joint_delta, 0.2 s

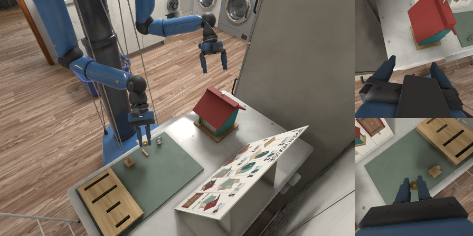R joints -18 -9 101 -30 -69 -125, 479 -200 932, 52 -33 -79, -54 -84 0, 22. L joints 31 -14 121 34 -84 -55, 431 280 1021, 57 -30 -76, -47 -88 0, 94. Torso joints 833. Base. Camera 903 -462 1605, -47 49 -74, 71 71 2

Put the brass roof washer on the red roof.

R447526541510441467478 L500501499500500500500 B500500500
